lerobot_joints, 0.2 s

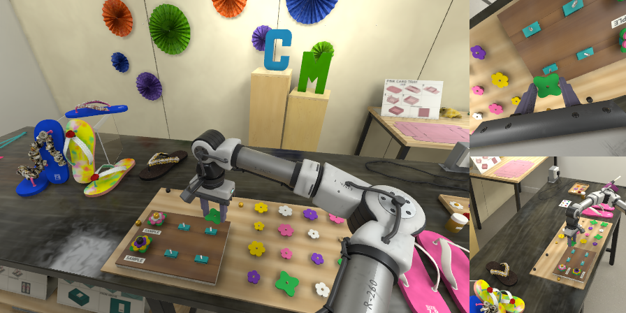R joints 26 98 -81 111 -79 96 -92, 635 228 93, 0 -1 -100, 4 100 -1, 44. Torso joints 640. Base. Camera 254 30 554, 80 29 -53, 34 -94 0
{"j1.pos": 25.8, "j2.pos": 97.7, "j3.pos": -81.0, "j4.pos": 110.5, "j5.pos": -79.4, "j6.pos": 96.1, "j7.pos": -91.6, "grip.pos": 40, "t1.pos": 640.2, "forward.pos": 0.0, "left.pos": 0.0, "turn_left.pos": 0.0}

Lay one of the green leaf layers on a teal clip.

{"j1.pos": 17.1, "j2.pos": 98.0, "j3.pos": -81.9, "j4.pos": 107.2, "j5.pos": -80.1, "j6.pos": 95.4, "j7.pos": -94.4, "grip.pos": 31, "t1.pos": 640.2, "forward.pos": -0.1, "left.pos": -0.1, "turn_left.pos": 0.0}
